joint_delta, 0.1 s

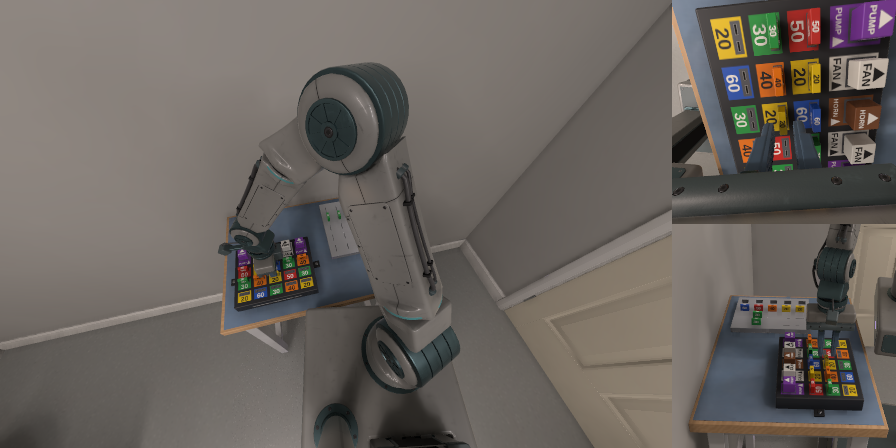R joints -29 28 29 126 -25 32 -24, 294 326 78, 0 1 -100, 98 19 0, 20. Torso joints 507. Camera -4 147 709, 59 -3 -81, -5 -100 0

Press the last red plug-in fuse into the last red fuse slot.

R564469498507538515483500
